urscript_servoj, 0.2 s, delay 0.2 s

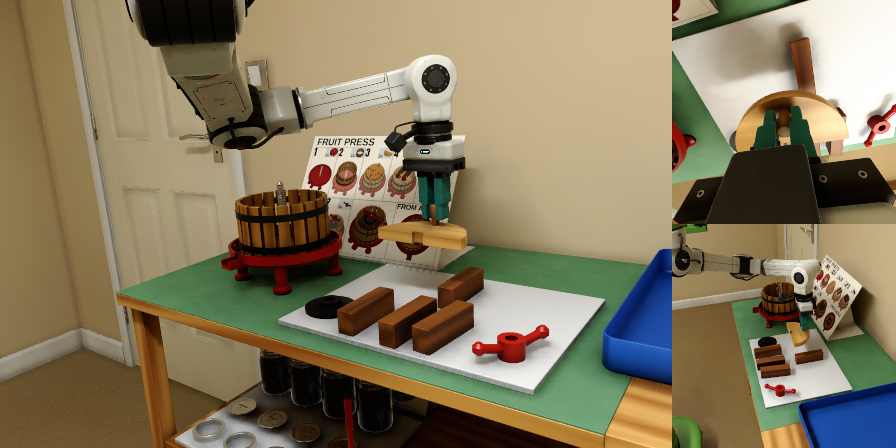R joints -48 66 84 99 -67 -99 -44, 782 -35 166, 0 -1 -100, -6 -100 0, 17. Torso joints 460. Base. Camera -77 -497 391, 76 61 -24, 61 -79 -7
servoj([-0.8432, 1.1520, 1.4719, 1.7322, -1.1695, -1.7199, -0.7726])
rq_move(209)
set_torso([0.460])
set_base([0.000, 0.000, 0.0000])

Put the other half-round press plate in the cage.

servoj([-0.9990, 1.2331, 1.4313, 1.7013, -1.2484, -1.7459, -0.5610])
rq_move(255)
set_base([0.000, 0.000, 0.0001])
